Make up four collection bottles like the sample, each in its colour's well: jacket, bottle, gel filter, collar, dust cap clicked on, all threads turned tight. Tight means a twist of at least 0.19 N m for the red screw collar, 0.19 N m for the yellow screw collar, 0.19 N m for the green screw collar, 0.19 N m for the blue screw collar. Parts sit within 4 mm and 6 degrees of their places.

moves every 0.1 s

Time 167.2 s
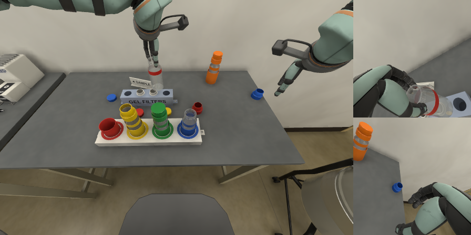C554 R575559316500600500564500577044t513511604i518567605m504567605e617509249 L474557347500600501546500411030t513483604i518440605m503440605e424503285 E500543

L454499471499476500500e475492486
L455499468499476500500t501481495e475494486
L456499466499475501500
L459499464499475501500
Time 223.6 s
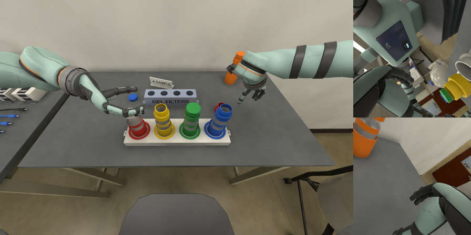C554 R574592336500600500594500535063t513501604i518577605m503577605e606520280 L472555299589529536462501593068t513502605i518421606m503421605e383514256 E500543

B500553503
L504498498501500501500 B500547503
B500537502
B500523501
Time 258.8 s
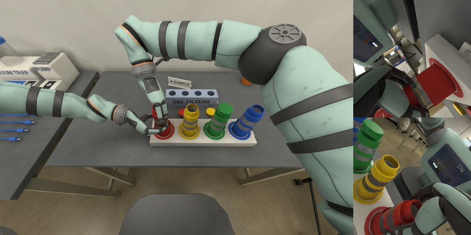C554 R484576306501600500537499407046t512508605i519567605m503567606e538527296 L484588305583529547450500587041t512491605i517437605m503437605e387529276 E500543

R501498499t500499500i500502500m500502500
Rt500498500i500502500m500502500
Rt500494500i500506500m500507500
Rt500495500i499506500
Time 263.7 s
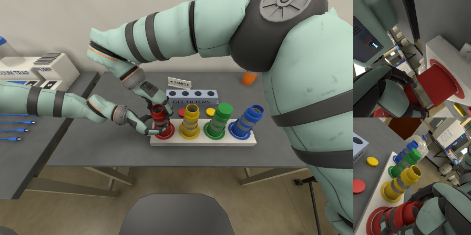C554 R484577307501600500587500451042t506510604i519564605m503566605e527517289 L484589305583529547451500587041t512491605i518438605m503438605e387529277 E500543

R501499499500529501500t511529493
R501499498500520501500
R501498499500509501500t517528494
R501498499t520528494
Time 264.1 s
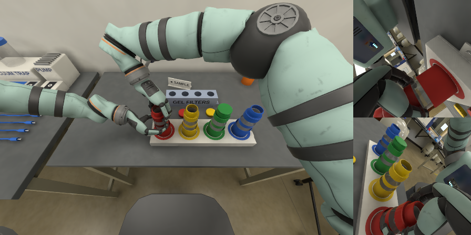C554 R484577306501600500570499428041t501511603i520563605m504566605e530521292 L484589305584529546452500588040t511491605i518438605m503438604e387529277 E500543

Lt508466491
Rt519529494 Lt508467492i499519495m501512496
Rt510513499i498492499m500494499 Lt504484498i499509498m500506498
R501497499t499500500i499500500m500501500 L500498500t499500500i500500501m499500500
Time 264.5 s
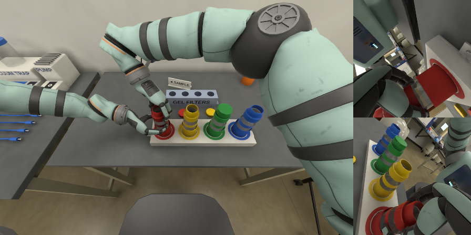C554 R485577307501600500570499429041t502511603i520563605m504566605e530521292 L484589305584529546452500588041t512492605i518438605m504438604e387529277 E500543

Rt499499500i500501500 Lt500501500i500499500m500499500
Rt500499500i500502500m500502500 L500499499t500501500i500499500m500499500
Rt501499500i500502500m500503500 Lt500501500i500499500m500499500
Rt501498500i500503500m500504500 Lt500502500i500498500m500498500
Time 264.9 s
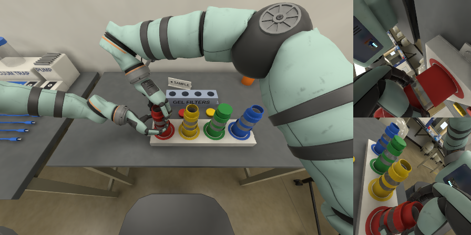C554 R484577306500600500569500428046t501508603i520565605m504568605e531521292 L484589305583529547451500587047t511495605i518434605m503435604e387529277 E500543

R501498499t506492500i499509500m500508500 L500498498t501505499i500492500m500491500
R501496499t509494501i498508500m500506500 L498497497t501506499i500487499m501485500
R501490498t508497501i498506500m500503500 L493495494t501503500i500491500m500489501
R501481498t506501501 L486493490i500496500m500496500
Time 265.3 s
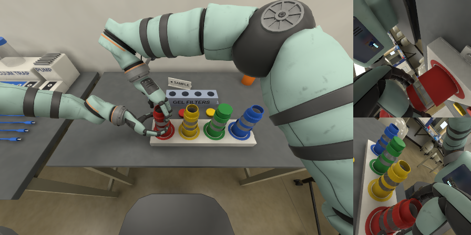C554 R484575306500600500569500427060t509502604i519574605m504575605e530519291 L482588304583529547450500587064t512500604i518423605m503422605e385529274 E500543

R503474498500499500500 L482492488t501499500m500501500
R505469498500498500500 L481491487i500501500m500501500
R512472500500494500500t501501500 L486488493500504500500t500498500i500502500
R522479501500487500500 L492483500500511501500t500492500i500506500m500503500
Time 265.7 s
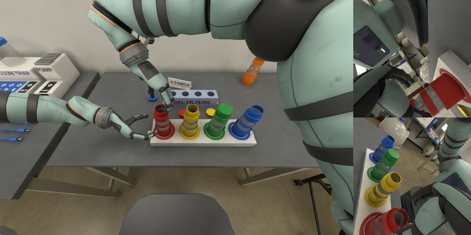C554 R487563307500600500572500431059t512503605i518574605m504575605e531510288 L475585300584529546452500588062t513498604i518424605m503423605e381526267 E500543

R531488502500482500500 L499472509498519505500t500498500i500502500
R538494503500478500500 L504460515496526512500t500494500i500503500
R541497504500476500500 L507455517496528520500t500502500i500499500e545463526
R541499503500476500500 L508455516497527526500e554463526
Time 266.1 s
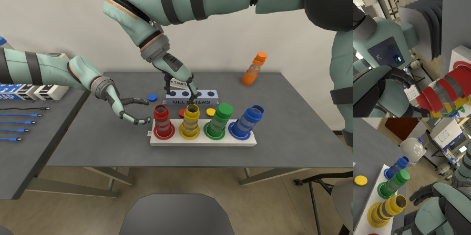C554 R500560308500600500588500453058t512504604i518574605m504575605e544501286 L474572304589541518481500598054t513493604i518427605m503426605e393513274 E500543

R540499502500475499500 L508464515500526528500i500498500e559470525
R540498502500475499500 L508478514502525528500t500501500
R539498503500475500500 L508489513505525528500
R540499504500476500500 L509494513508526528500
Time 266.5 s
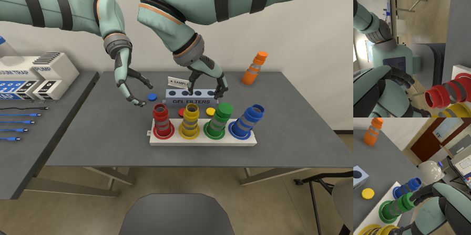C554 R519559310499600500600501495058t512504604i518574605m504575605e560495282 L475560310560579485525499597057t513496604i518425605m503426605e417502283 E500543

R541499504500476499500 L510496512511526527500e565491510
R540498503500475500500 L510498511513525526500e564490502
R539498503500476500500 L510498510515526524500
R539498503501476500500 L509499509517527521500
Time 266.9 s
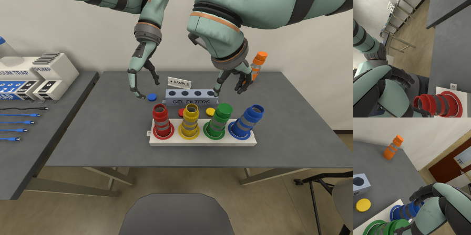C554 R535559312499600500596501528058t512504604i518574605m504575605e579493275 L477560315523596485556500583058t513496604i518425605m503426605e443498284 E500543

R539498503501476499500 L507504511515530515500
R538498503500476499500 L505512515510535508500
R535499504500477500500 L504524518506538504500
R531499503500480500500 L505537518502538501500
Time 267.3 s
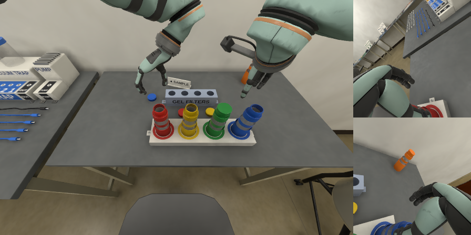C554 R552560314500600500579501562058t512504604i518574605m504575605e599497264 L479564323500600499589500546058t513496604i518425605m503426605e454498283 E500543

R523498502500485499500 L505542517500537499500
R513498501501491499500 L504542516500536499500
R505498500 L503533512501528499500
R500498499500499500500 L501521506501518499500
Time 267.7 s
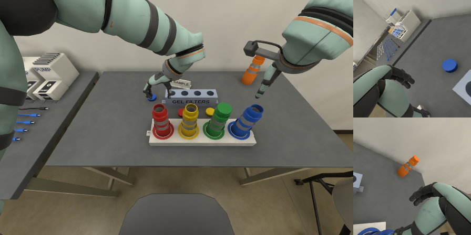C554 R561560315500600500565500576058t512504604i518574605m504575605e608501257 L481583331499600500600501490058t513496604i518425605m503426605e454504287 E500543

L500510502500509499500
hold
hold
hold
L499499499
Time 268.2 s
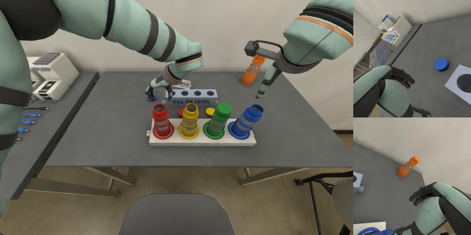C554 R561560315500600500564500576058t512504604i518574605m504575605e608501257 L482586332500600500598500483058t513496604i518425605m503426605e454505288 E500543

hold
hold
R497498499 L498499499
hold
L498499499
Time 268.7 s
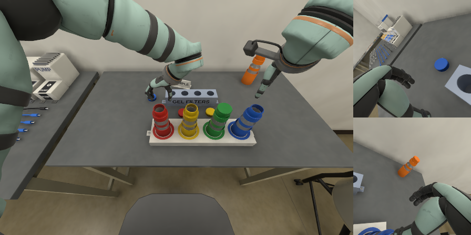C554 R561559315500600500564500576058t512504604i518574605m504575605e608501257 L482586332500600500598500483058t513496604i518425605m503426605e454505288 E500543

R499498499
hold
B500499500
B500490500
B500475500
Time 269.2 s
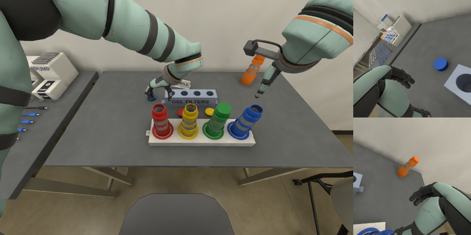C554 R561559315501600500565500576058t512504604i518574605m504575605e609501257 L482586332501600500598499483058t513496604i518425605m503426605e455505288 E500543

B500462500
B501456500
B501458500
B500468500
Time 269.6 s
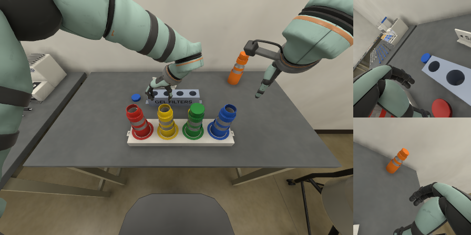C554 R560560315499600500564501576058t512504604i518574605m504575605e603501257 L481586332499600500598501483058t513496604i518425605m503426605e449505288 E500543

B500484500
hold
hold
hold
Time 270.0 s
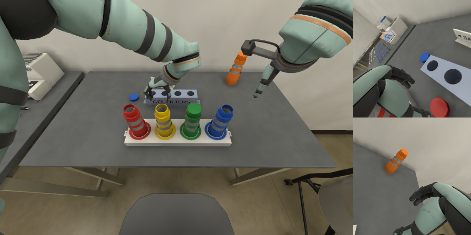C554 R560559315501600500564500576058t512504604i518574605m504575605e608500258 L481586332501600500598499483058t513496604i518425605m503426605e454505288 E500543

hold
hold
hold
hold
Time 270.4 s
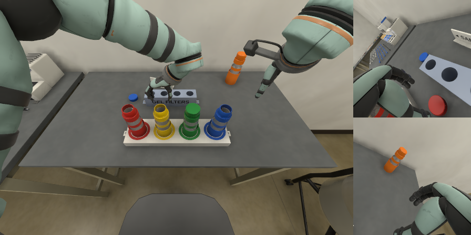C554 R561560315499600500564500576058t512504604i518574605m504575605e607501257 L481586332500600500598500483058t513496604i518425605m503426605e453505288 E500543

hold
hold
L498501498
L498506498
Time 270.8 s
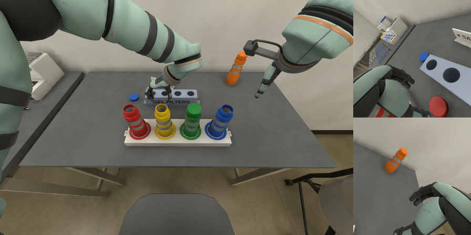C554 R561559315500600500564500576058t512504604i518574605m504575605e608501257 L481587332500600500598500483058t513496604i518425605m503426605e454506288 E500543

L497516499500499500500
L498525499
L498528499
L498527499
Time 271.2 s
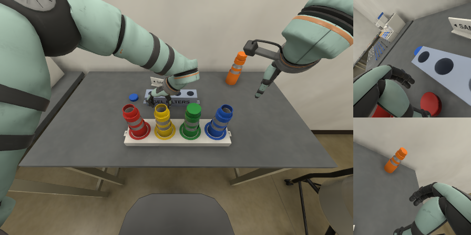C554 R561559315500600500564500576058t512504604i518574605m504575605e608501257 L481598332500600500599500483058t513496604i518425605m503426605e454512291 E500543

L499518499
L499508498
L499502498
hold
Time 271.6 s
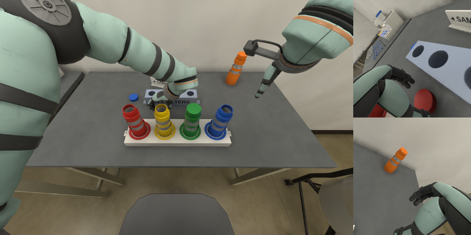C554 R561559315500600500564500576058t512504604i518574605m504575605e608501257 L481602332500600500599500483058t513496604i518425605m503426605e454515293 E500543

L499499499
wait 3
L500498499
hold
hold
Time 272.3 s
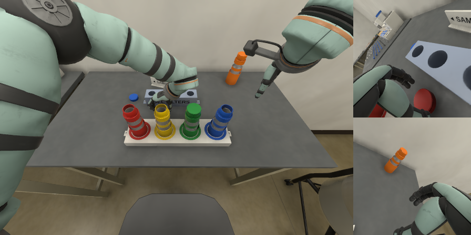C554 R561559315500600500564500576058t512504604i518574605m504575605e608501257 L481602332500600500599500483058t513496604i518425605m503426605e455515293 E500543

hold
L500500498
L500503497
L500509498
L500512498t500497500i500503500m500503500
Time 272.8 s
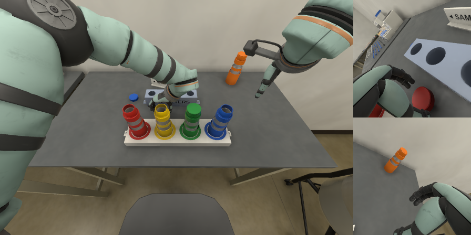C554 R561559315500600500564500576058t512504604i518574605m504575605e608501257 L481605331500600500599500483058t513496604i518425605m503426605e455517293 E500543

L499510498t500494500i500505500m500505500
L499505499i500505500m500505500
L499502499t500495500i500505500m500505500
Lt500495500i500505500m500505500
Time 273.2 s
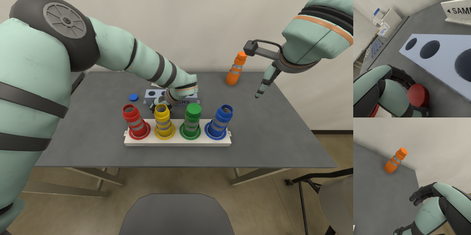C554 R561559315500600500564500576058t512504604i518574605m504575605e608501257 L481608331500600500599500484046t513490604i518431605m503431605e456519294 E500543

Li500505500m500505500
Lt500496500i500505500m500505500
Lt500501500i501500500m500505500
Lt500494500i500503500m500501500
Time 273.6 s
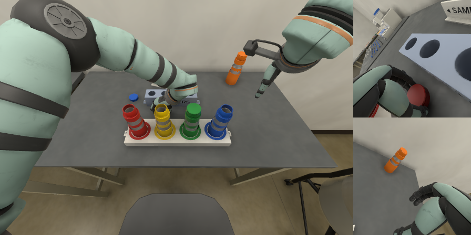C554 R561559315500600500564500576058t512504604i518574605m504575605e608501257 L481608331500600500599500483041t513489605i518435605m503436605e456519294 E500543

Lt501480497i500511498m500504499
Lt502469491i499519495m500508497
Lt503468490i499520495m500510497
Lt503468490i499523494m501513497
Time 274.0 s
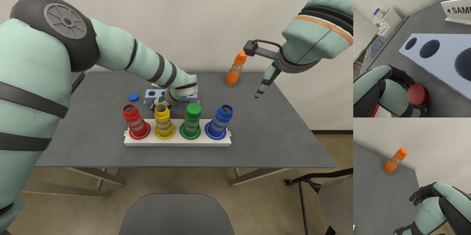C554 R561559315500600500564500576058t512504604i518574605m504575605e608501257 L481608331500600500599500483037t513485604i518435605m503436605e456519294 E500543

L499497499
L499493499
L499487499t503467489m500512496
L499474499
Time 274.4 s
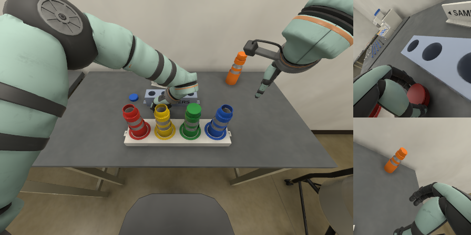C554 R561559315500600500564500576058t512504604i518574605m504575605e608501257 L481607331500600500599500483036t513486605i518436605m504437605e455517293 E500543

L499461499
L499454498
L499451498
L499451498500501500500
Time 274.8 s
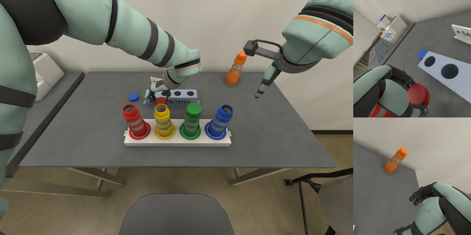C554 R561559315500600500564500576058t512504604i518574605m504575605e608501257 L481590331500600500599500483036t513486605i518436605m503437605e453505288 E500543

L496452496500502500500
L489453488500507501500
L481456478500512501500
L473464469500517500500
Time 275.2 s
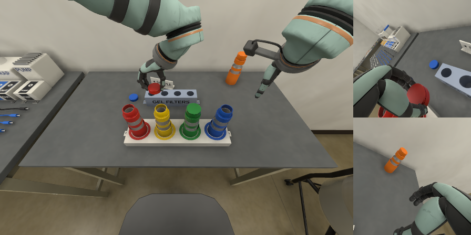C554 R561559315500600500564500576058t512504604i518574605m504575605e607501257 L477566326500600500596500473036t513486605i518436605m503437605e446491278 E500543

L467473463499522500500e447477475
L465485461499523500500e439491481
L468495464500521500500e443500483
L477499474500515501500e461504488
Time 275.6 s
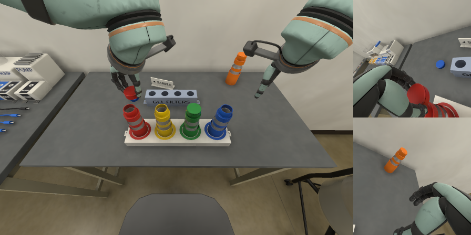C554 R561559316500600500564500576058t512504604i518574605m504575605e608501258 L463559311501600501582500443036t513486605i518436605m503437605e421485268 E500543

L487500485499509501500e478504494
L496500493e490503499
L500499497499501500500e498502501
L500499499
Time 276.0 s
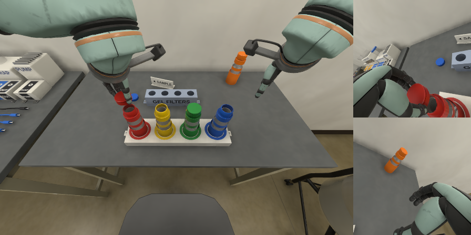C554 R561559316500600500564500576058t512504604i518574605m504575605e608501257 L460559306500600500577500436036t513486605i518436605m503437605e415486265 E500543

hold
hold
L499499498
L500500497
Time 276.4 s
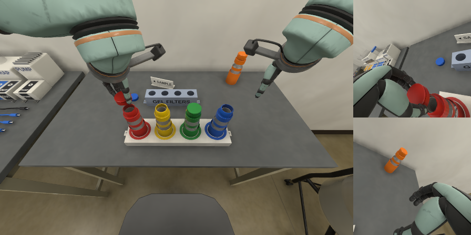C554 R561559315500600500564500576058t512504604i518574605m504575605e608501257 L460559306500600500577500436036t513486605i518436605m503437605e415486265 E500543

L501504497
L501508497
L501512497
L500514498
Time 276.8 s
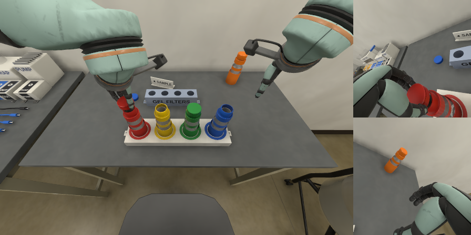C554 R561559316500600500564500576058t512504604i518574605m504575605e608501257 L461564305500600500577500436036t513486605i518436605m503437605e416487267 E500543

L499515499
L499514499
L499509499
L499505498
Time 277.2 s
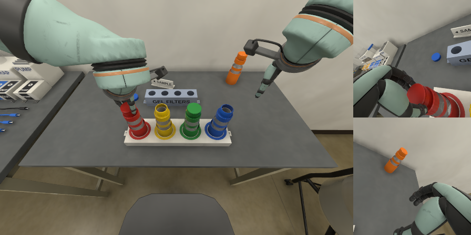C554 R561559315500600500564500576058t512504604i518574605m504575605e608501257 L461570305500600500577500436036t513486605i518436605m503437605e417489271 E500543

L500505498
L500507499
L499509499
L499511499
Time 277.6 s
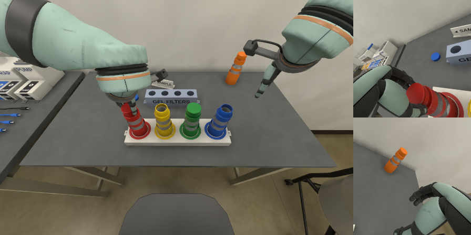C554 R561559316500600500564500576058t512504604i518574605m504575605e608501258 L461571306500600501577500436036t512485604i518436605m503437605e417490273 E500543

L499511499
hold
hold
hold
L499504499
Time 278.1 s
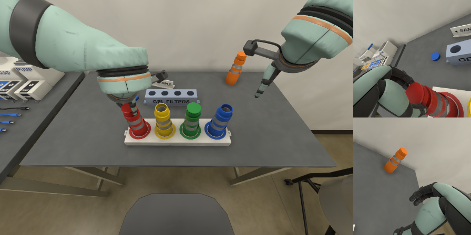C554 R561559316500600500564500576058t512504604i518574605m504575605e608501258 L461571306500600501577500436036t512485604i518436605m503437604e417490273 E500543

L499499499
L499497499
L499496499t502475493i499517496m501508498
L499496498t501491498i500506499m500503499
